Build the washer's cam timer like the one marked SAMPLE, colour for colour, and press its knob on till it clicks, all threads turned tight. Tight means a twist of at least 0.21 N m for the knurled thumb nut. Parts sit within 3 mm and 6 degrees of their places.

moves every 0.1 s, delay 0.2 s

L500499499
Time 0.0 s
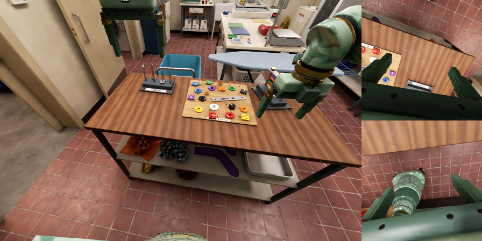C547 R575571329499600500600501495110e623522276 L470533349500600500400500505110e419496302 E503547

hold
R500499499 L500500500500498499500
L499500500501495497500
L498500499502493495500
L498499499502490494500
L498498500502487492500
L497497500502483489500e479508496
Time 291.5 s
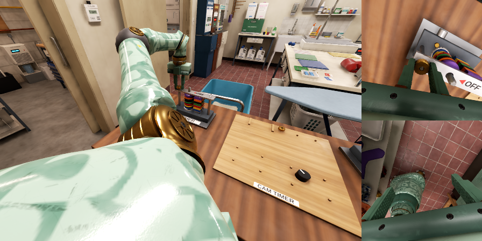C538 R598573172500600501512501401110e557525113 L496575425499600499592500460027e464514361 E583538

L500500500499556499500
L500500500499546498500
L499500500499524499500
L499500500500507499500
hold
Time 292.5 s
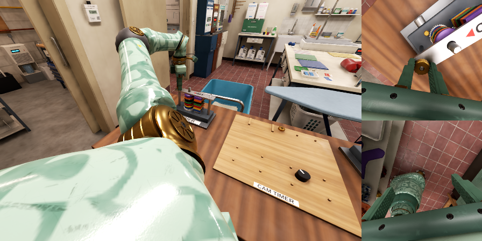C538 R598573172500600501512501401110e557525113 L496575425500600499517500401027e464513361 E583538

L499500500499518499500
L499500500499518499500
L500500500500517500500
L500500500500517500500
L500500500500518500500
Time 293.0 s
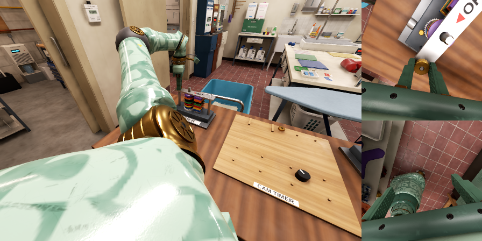C538 R598573172499600501512501401110e557525113 L496575425500600499485499401027e464513361 E583538

L499500500500517500500
L500500500500499500500
hold
hold
hold
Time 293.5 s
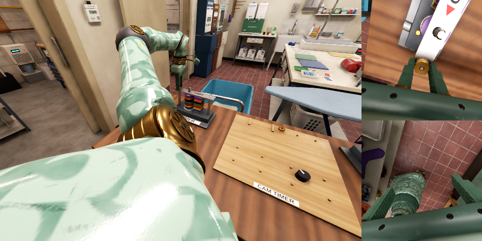C538 R598573172500600501512501401110e558525113 L496575425500600500470500405027e465513361 E583538

hold
L500500500500504500500
L500500500500509500500
L500500500500511500500
L500500500500511500500
L499500500500507500500
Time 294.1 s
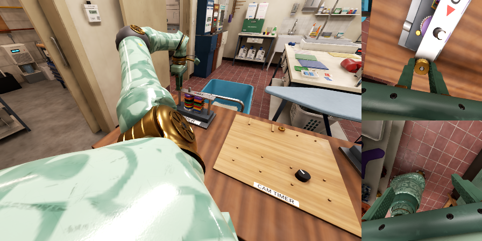C538 R598573172500600501512501401110e557525113 L496575425500600500465500406027e465512361 E583538

hold
hold
L499500500500504500500
L499500500500508500500
L499500500499510500500
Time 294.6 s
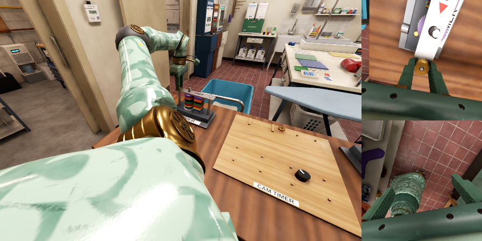C538 R598573172499600501512501401110e557525113 L496575425500600500456500410026e465512361 E583538

L500500500499509500500
L500500500500506500500
hold
hold
L499500500500501500510
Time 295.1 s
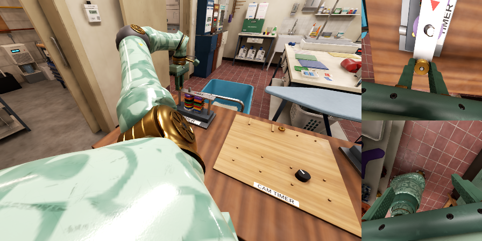C538 R598573172500600501512501401110e557525113 L496575425500600500446500416026e465512361 E583538

hold
L500498500
L500488500
L502479499500498500500
L514474495500487499500
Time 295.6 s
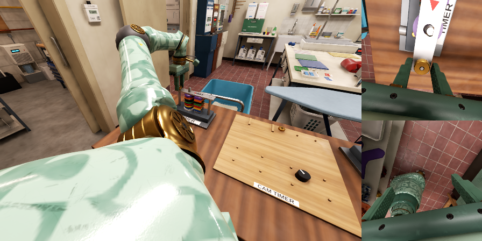C538 R598573172500600501512501401110e558525113 L496574425500600500445499417036e465512361 E583538

L530475491499474498500
L542483487499464498500e512498503
L547494485499459498500e513503506
L549498485498456498500e515506506
L549499485498456498500e518508508
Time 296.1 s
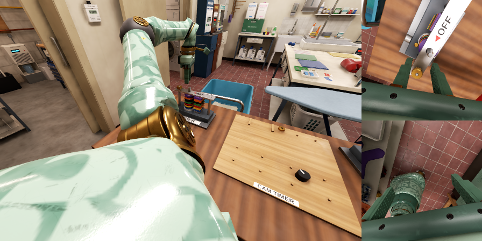C538 R598573172500600500512501401110e557525113 L509563421502600499482500402036e469508360 E583538

L549499485498456498500
L549499485497456498500
L549499485497456498500
L549499485497456498500
L548502486496455498500
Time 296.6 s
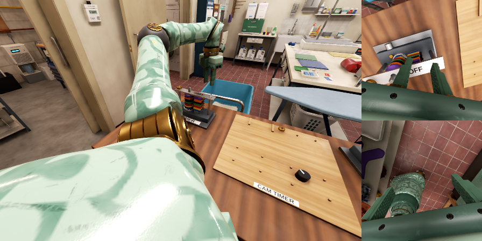C538 R598573172500600500512500401110e558525113 L536563413506600498558495418036e479512364 E583538

L546506487496455498500
L544511488495456498500
L543516488495456497500
L541522488495456498500
L540527489495456498500
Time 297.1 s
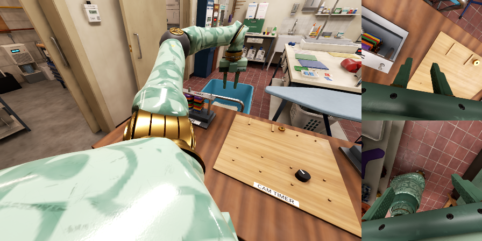C538 R598573172500600500512500401110e557525113 L560566406510599497598489485036e494515366 E583538

L539530489494456498500
L539531490494455498500
L538531490493456498500
L538531489493457498500
L538531490493458498500
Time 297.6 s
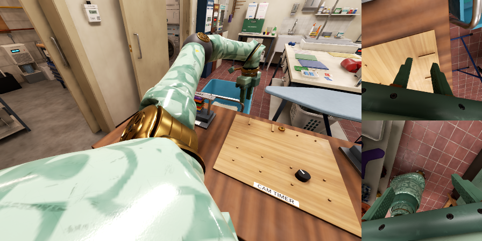C538 R598573172500600500512500401110e557525113 L581582400515599497578490561036e510517364 E583538

L537530490493460498500
L529523492494468498500
L520515495496478498500
L510507498499489499500
hold
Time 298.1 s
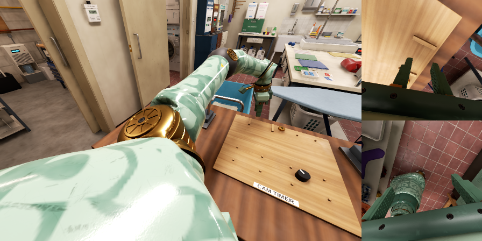C538 R598573172499600500512501401110e557525113 L599596395520598496523500597036e528525358 E583538

L500499500500500499500
hold
hold
B503498500
B507495500
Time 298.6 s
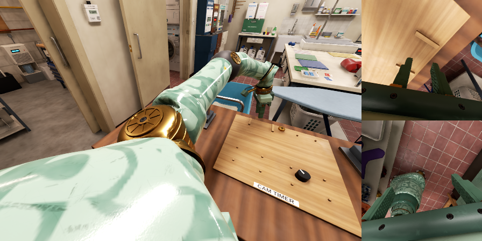C538 R598573172500600501512501401110e557525113 L601598394521598496517500599036e531527357 E583538

B512491500
B516488501
B520486501
B522484501
B523483500
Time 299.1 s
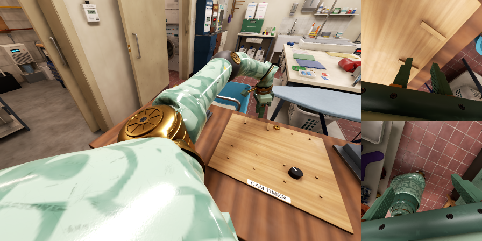C538 R598573172500600501512501401110e556525114 L601598394521598496517500599036e530526358 E583538

B523483500
B523484500
B521485501
B518487501
B514490500
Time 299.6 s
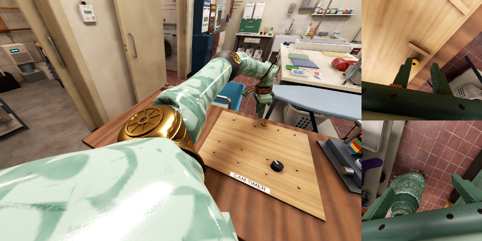C538 R598573172499600501512501401110e556525114 L601598395521598496517500599036e529526358 E583538

B509494500
hold
hold
hold
hold
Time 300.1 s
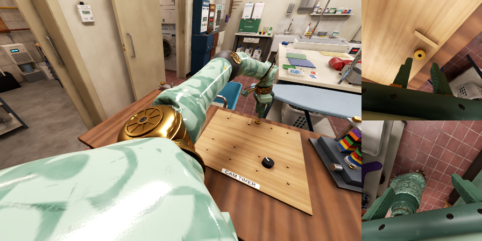C538 R598574172499600501512501401110e557525113 L600598394521598496517500599036e530526357 E583538

hold
hold
hold
L501500498500494497500
L503502496500489494500
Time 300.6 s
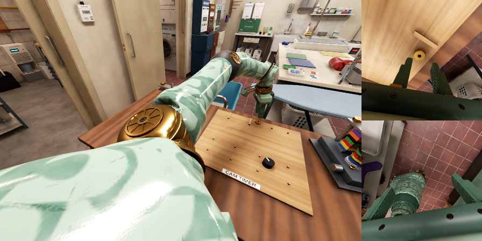C538 R598573172499600501512501401110e557525113 L601598394521598496517500599036e531526357 E583538

L504514495500488493500
L503525496499490494500
L502527498499494496500
L500520500
L499510500
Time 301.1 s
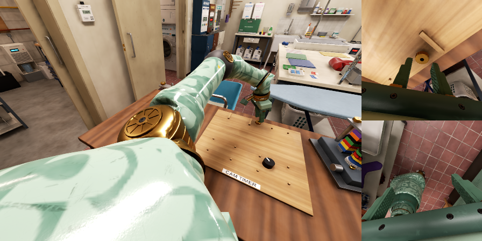C538 R598573172500600501512501401110e557525113 L602605393530595500500500600036e526527360 E583538

L499503499500500500485
L500500500e503498498
hold
hold
L500498500
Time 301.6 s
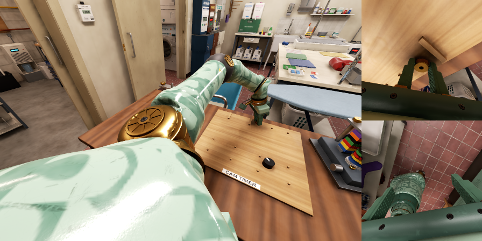C538 R598573172500600501512501401110e558525113 L602609393531595500499500600027e527529360 E583538

L499489499
L496477500
L482465504500496500500
L466459509500491501500
L453461512499488501500
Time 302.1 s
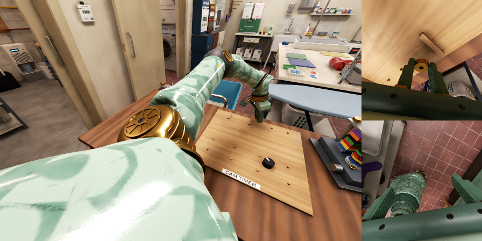C538 R598573172499600501512501401110e557525113 L601603393531595500499500600027e525526360 E583538

L447467513499487502500
L449473512499487502500e444498511
L454475511499488502500e452499506
L455475511500489502500e461483497
L449471513500487502500e463469490
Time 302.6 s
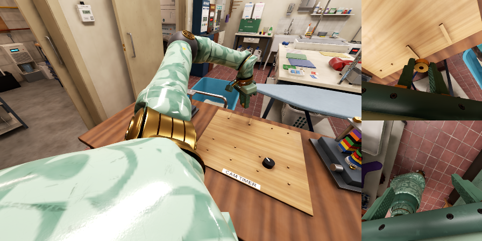C538 R598573172499600501512501401110e557525113 L577585400529595506477500597027e500516366 E583538

L443468515500486501500e461467486
L440468516500485501500
L439471518500485501500
L437475518500484501500
L435482518500484500500
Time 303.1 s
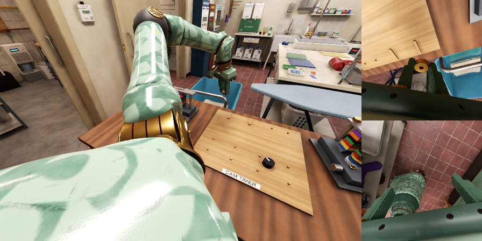C538 R598573172499600501512501401110e558525113 L549570407526596513455500589027e479503361 E583538

L435490518500485500500
L441496517501487500500
L455499513501490500500
L471500508500493500500e486501494
L486500504
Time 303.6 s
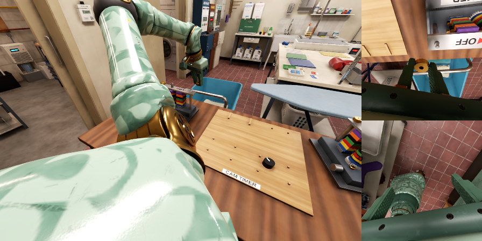C538 R598573172499600501512501401110e558525113 L518564415523595520434500575027e462496351 E583538

hold
hold
hold
L499500499
L499502498501500500500
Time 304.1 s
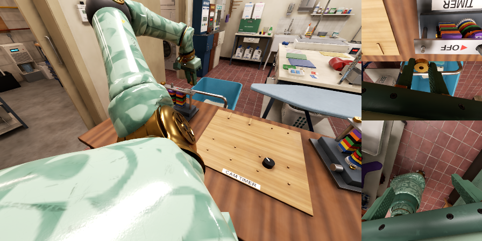C538 R598573172499600501512501401110e557525113 L513564417522595521431500572027e458496350 E583538

L498503498
L498503497
L498504497
L498505498
L498505498
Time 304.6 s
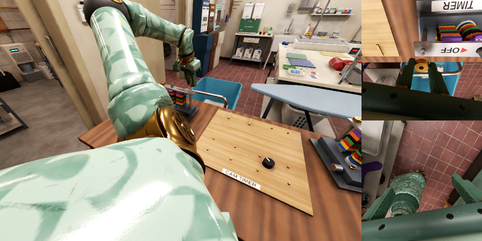C538 R598573172500600501512501401110e557525113 L512566416522595521431500572027e457496349 E583538

L499505498
L499505498501500500500
L499505499
L499505500
L499505500
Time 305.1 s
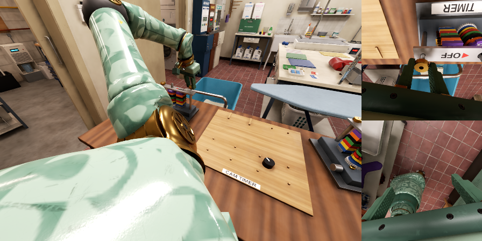C538 R598573172500600501512501401110e557525113 L512569415522595522431499572027e456497349 E583538

L499505499
L500498500
hold
hold
hold
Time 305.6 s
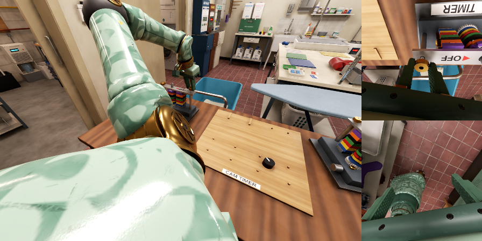C538 R598573172500600500512501401110e557525113 L511570415522595522431499572027e456497349 E583538

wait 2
L500494500
L502488502499501500500
L503486504
L504488505499500500500
hold
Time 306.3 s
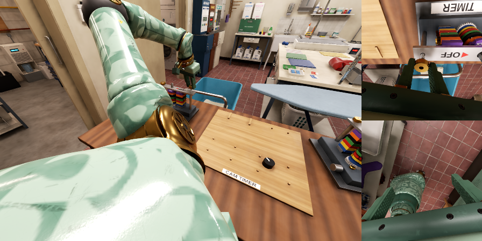C538 R598573172500600501512501401110e558525113 L512567415522595522431500572027e457496349 E583538

L500497501
hold
hold
L500500500
L499501499501500499500
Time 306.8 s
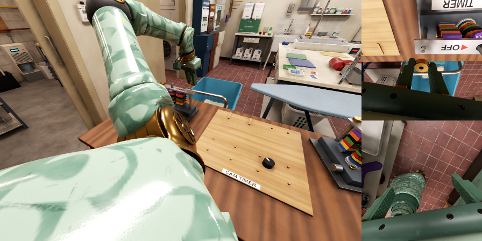C538 R598573172500600501512501401110e558525113 L513564417522595521431500572027e458496349 E583538

L498503498
L497504497501499499500
L497504497501499499500
L498504498501500499500
L498504498501500499500
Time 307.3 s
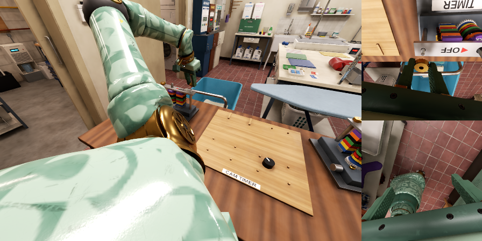C538 R598573172500600501512501401110e558525113 L512566416523595522430500572027e457496349 E583538

L498505499
L498505498501500499500
L499505498
L499505499
L500506500
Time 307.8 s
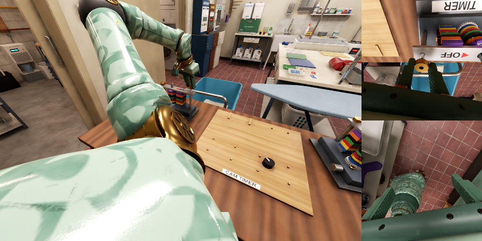C538 R598573172499600501512501401110e557525113 L511568415525594524431500572027e455497348 E583538

L500506500
L500499500
hold
hold
hold
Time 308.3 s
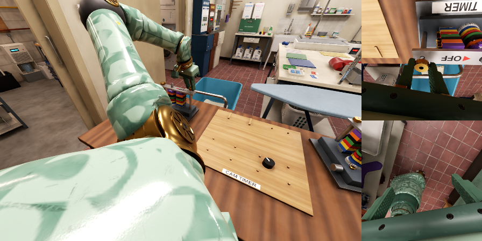C538 R598573172500600501512501401110e557525113 L511570415525594524431500572027e455497348 E583538

L499500500
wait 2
L500495501
L501489502499500501500
L503486503498500502500
L504487504497500502500
